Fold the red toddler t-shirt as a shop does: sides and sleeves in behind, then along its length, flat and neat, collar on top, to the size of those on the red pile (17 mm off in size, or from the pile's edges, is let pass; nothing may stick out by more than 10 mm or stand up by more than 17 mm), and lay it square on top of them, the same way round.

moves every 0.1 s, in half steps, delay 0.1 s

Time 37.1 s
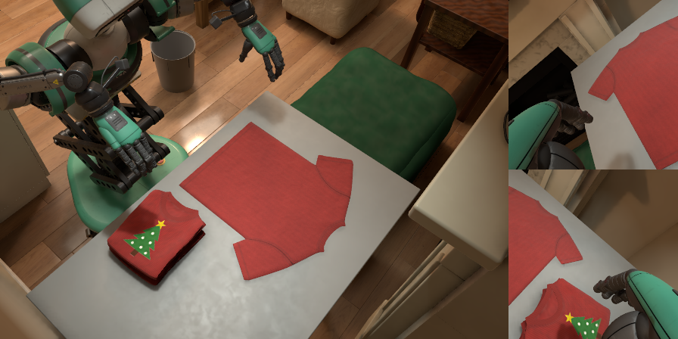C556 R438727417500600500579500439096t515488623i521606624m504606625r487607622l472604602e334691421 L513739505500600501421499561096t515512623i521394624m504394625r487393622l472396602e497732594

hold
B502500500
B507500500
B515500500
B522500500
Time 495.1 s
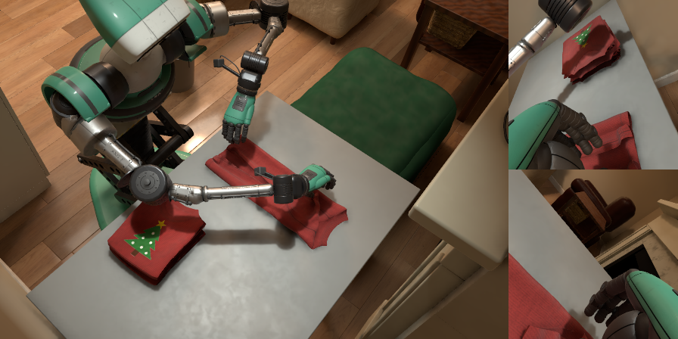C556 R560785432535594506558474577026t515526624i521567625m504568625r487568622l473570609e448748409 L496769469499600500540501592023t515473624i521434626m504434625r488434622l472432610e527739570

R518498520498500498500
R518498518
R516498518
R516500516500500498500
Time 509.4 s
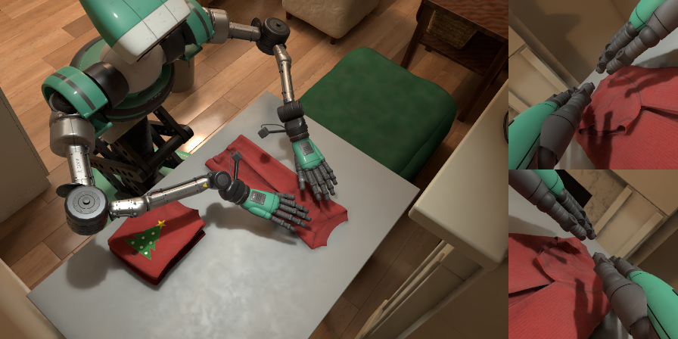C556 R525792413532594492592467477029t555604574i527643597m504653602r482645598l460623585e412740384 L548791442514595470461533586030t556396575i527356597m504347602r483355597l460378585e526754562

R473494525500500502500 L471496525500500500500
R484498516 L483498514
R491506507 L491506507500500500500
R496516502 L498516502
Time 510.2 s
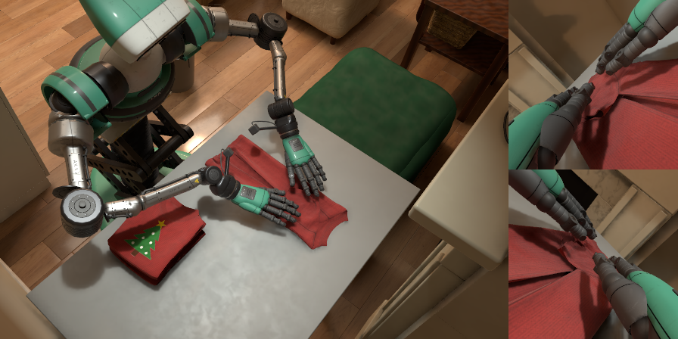C556 R522797416531595492592468477029t555604574i527643597m504653602r482645598l460623585e411743384 L545797445514594470461533586030t556396575i527356597m504347602r483355597l460378585e524754565

R500504500
L500498500
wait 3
R500502500 L500502500
R500506500 L500506500
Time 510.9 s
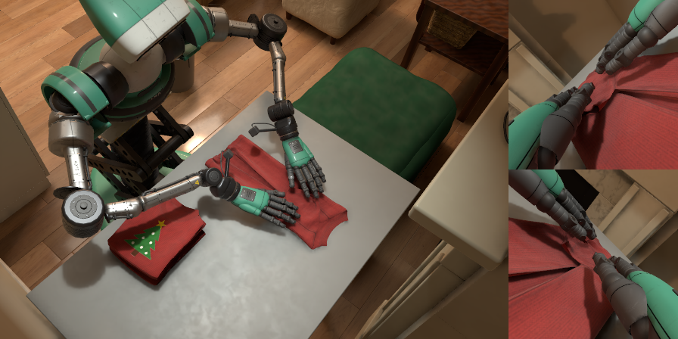C556 R522798416531595492592468477029t555604574i527643597m504653602r482645598l460623585e411744384 L545798445514594470461533586030t556396575i527356597m504347602r483355597l460378585e524755565

R500510500 L500510500
R500510502 L500510500
R500510502 L500510500
R500510500 L498510500
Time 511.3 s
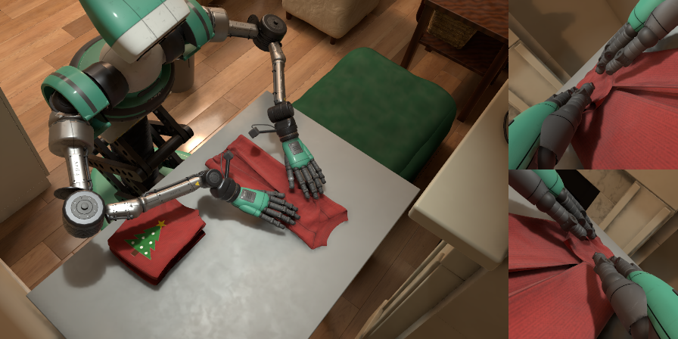C556 R522800416531595492592468477029t555604574i527643597m504653602r482645598l460623585e411745384 L545800445514594470461533586030t556396575i527356597m504347602r483355597l460378585e524756565

R498510500 L498510502
R498510500 L500508502
R500510500 L500508500
R500510500 L500510500
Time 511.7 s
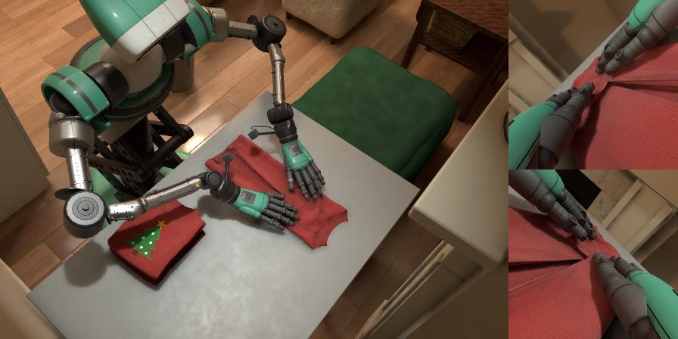C556 R522802416531595492592468477030t555604574i527643597m504653602r482645597l460623585e411746384 L545802445514594470461533586030t556396575i527356597m504347602r483355597l460378585e524756565

R500510500 L500510500
R498512500 L500510500
R500512500 L500510500
R500512498m500499502 L500510500
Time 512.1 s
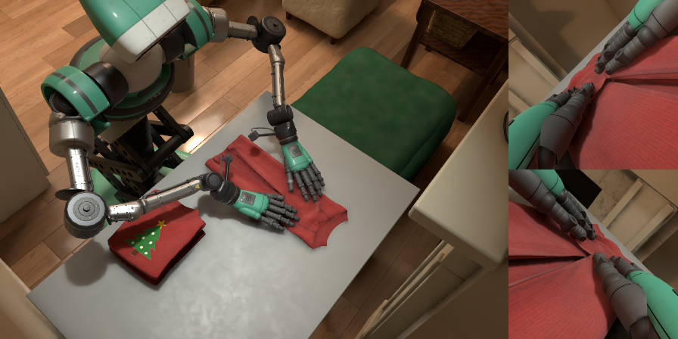C556 R522804416532594492592467478031t555604574i527644596m504655600r482646596l460623585e411747385 L545804445514594470461533586030t556396575i527356597m504346601r483355597l460378585e524757565

hold
Rm500497504r500498503 L500504500
R500506500i500498502 Li500501500m500502502
Rm500496504r500497504 Li500501500
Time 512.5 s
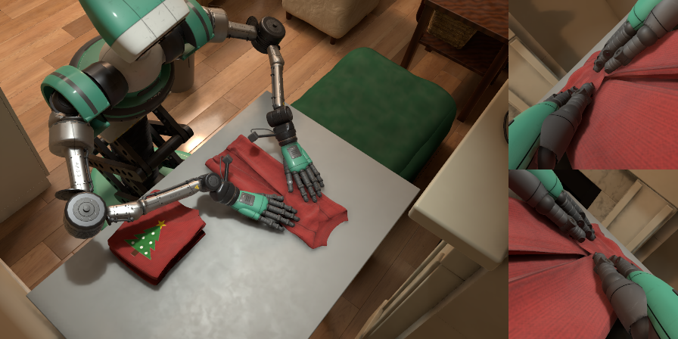C556 R522804416533594492591466478031t555604574i527645595m504655600r482647595l460623585e411748385 L545804445514594470461534586031t556396575i527356596m504345600r483355597l460378585e523758565

Ri500498502m500496505 Li500501499m500502503
Ri500498502 Li500501499m500502503
R500494500 L500490500i500501499
R500482500i500498503m501496505r501497503 L502478500i500501498
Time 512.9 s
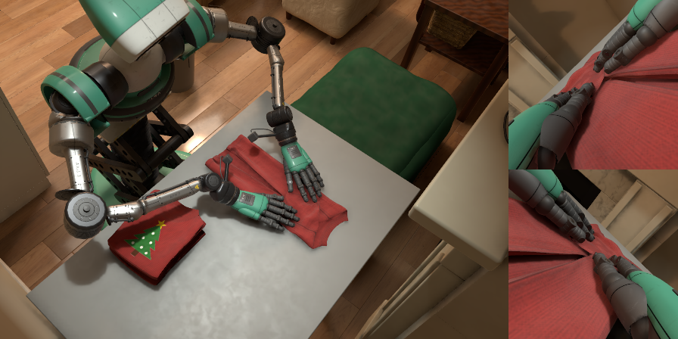C556 R522804416533594491591466478030t555604574i527644596m504655601r482646596l460623585e411748385 L545804445514594469461534586030t556396575i527357598m504346601r483355597l460378585e523758565

R500470498 L502468500m501502502
R500466500i501500500r501498501 L500464500i500498496m501500500
R500468500i500501499m500500499r500500499 L498466500i500498498m500499499
R498472502m499502497r499502498 L498472500i500499500
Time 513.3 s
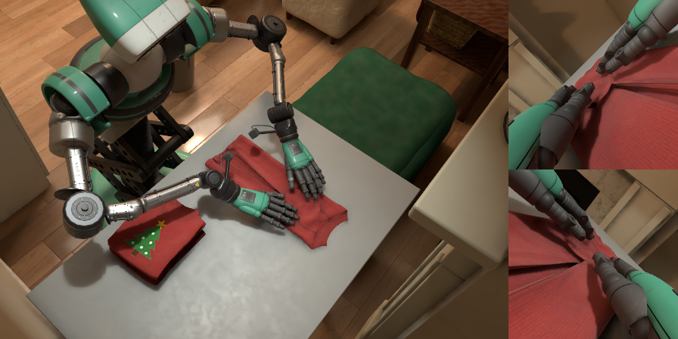C556 R522799416532595492592467477028t555604574i527642598m505651605r483643600l460623585e411745384 L545798445514594470461533586029t556396575i527357595m505347603r483355597l460378585e524755565

R491478507i500501499 L491480507
R483482514 L483482514i500500501
R471484525500498502500m500501499e487488495 L471484525
R461484532e483490494 L461484532
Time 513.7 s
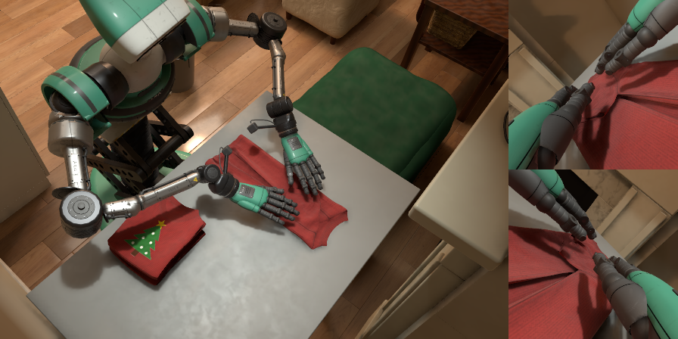C556 R519794419531595492592468478030t555604574i527644597m504653602r482645597l460623585e409743383 L542794448514594470461533586030t556396575i527356596m504347602r483355597l460378585e524753568

R454486539e481494494 L454486539
R452492539e481500496 L452490539502500502500
R458492537e483500496 L457492535
R463494530e488500497 L465494530
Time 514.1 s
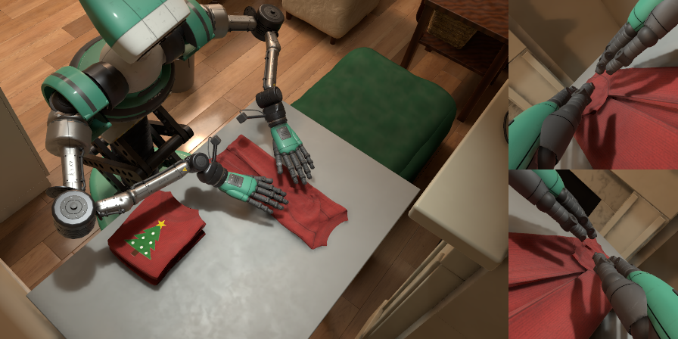C556 R510792426531595492592468478030t555604574i527644597m504653602r482645597l460623585e405742382 L533791454514595470460533586030t556396575i527356597m504347602r483355597l460378585e521750576

R476498521 L476500521
R489502511 L487502509
R496512504502500502500 L496512502
R498524502 L500522502
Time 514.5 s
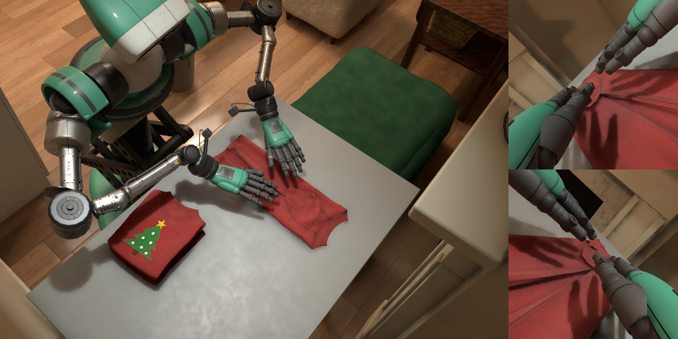C556 R506792429531595493592468478030t555604574i527644597m504653602r482645597l460623585e404743382 L529791458513595471460532586030t556396575i527356597m504347602r483355597l460378585e520750578

R498532500 L500532500
R498532500 L498534500
R500522500 L498524500
R500510500 L500510500
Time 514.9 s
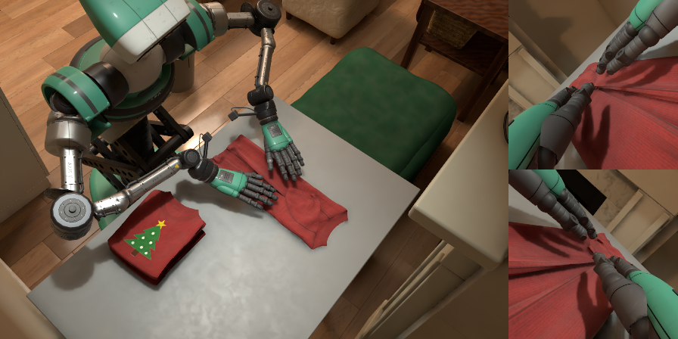C556 R506798429530595493592469478030t555604574i527644597m504653602r482645597l460623585e404746383 L529798458513595471460532586030t556396575i527356597m504347602r483355597l460378585e519752578

hold
hold
hold
R500502500 L500502500
R500506500 L500506500
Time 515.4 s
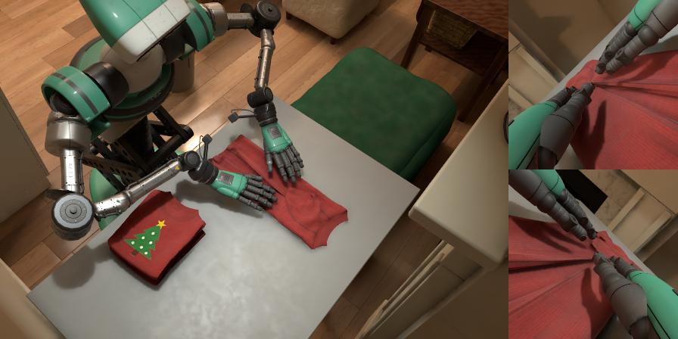C556 R506799429530595493592469478030t555604574i527644597m504653602r482645597l460623585e404746383 L529799458513595471460532586030t556396575i527356597m504347602r483355597l460378585e519752578

R500510500 L500510500
R500512500 L500510500
R500510500 L500510500
R500510500 L498508502
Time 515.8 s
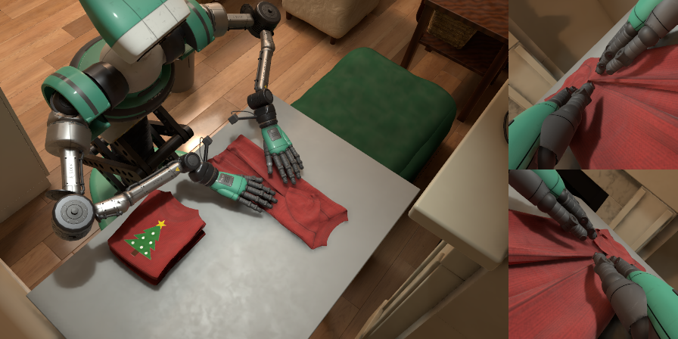C556 R506801429530595493592469478030t555604574i527644597m504653602r482645597l460623585e404747383 L529801458513595471460532586030t556396575i527356597m504347602r483355597l460378585e519753578

R498510500 L498508502
R498510500 L500508500
R500510500 L500510500
R500510500 L500510500
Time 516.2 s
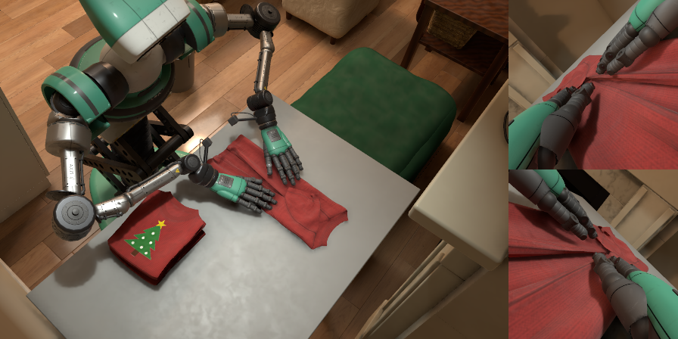C556 R506803429530595493592469478030t555604574i527644597m504654602r482645597l460623585e404749383 L529802458513595471460532586030t556396575i527356597m504347602r483355597l460378585e519754578

R500510500 L500510500
R500512500 L500510500
R500512500 L500510500
Rm500498503 L500510500
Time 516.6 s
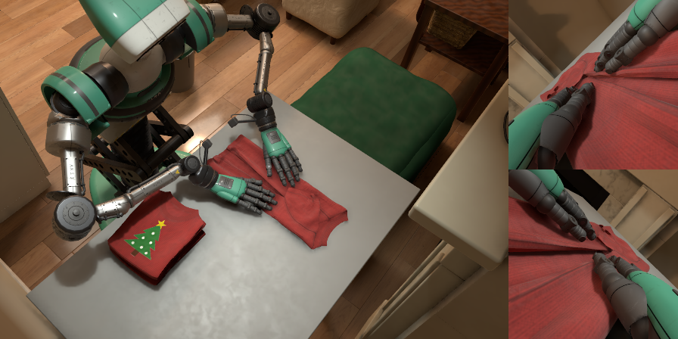C556 R506804429532595493592468478031t555604574i527645596m504655599r482646596l460623585e404750384 L529804458513595471460532586030t556396575i527356596m504346601r483355597l460378585e519755578

Ri500498502m500497504
Rm500496504r501498502
Rr501497503 Li500501501m500502502
Rm500496504 Lm500503502r499501501
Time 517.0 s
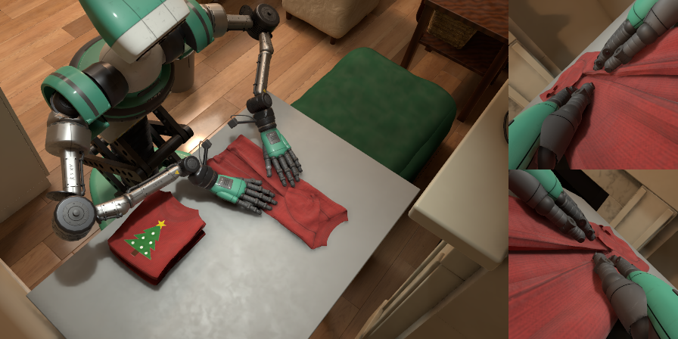C556 R506804429532594493592467478031t555604574i527644596m504655600r482646596l460623585e404750384 L529805458514594470461533586031t556396575i527356596m504345600r483355596l460378585e518755578

Rm500495505 Lr499501502
Ri499498503m500495506 L500504500i500501502m500503503
Rr500497503
Ri499497503m500495506 Li500502502m500503504
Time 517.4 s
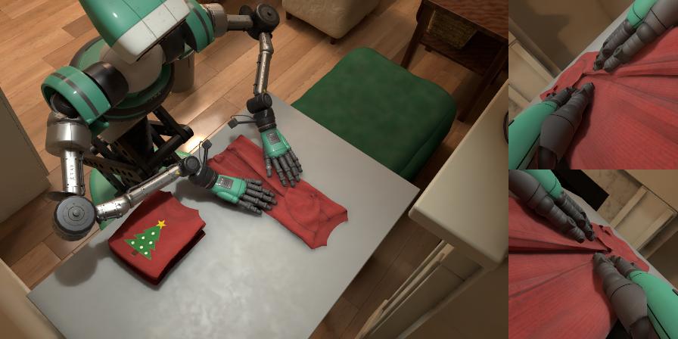C556 R506804429532594493592467478031t555604574i527644596m504655600r482645597l460623585e404750384 L529805458514594470461533586030t556396575i527356596m504346600r482355597l460378585e518755578

Rr500497504 Li501500500
Rm500495506 Li501501500m500503504
R498504500 L500500500i500502502
R498494500m501494506 L500490500m500504505
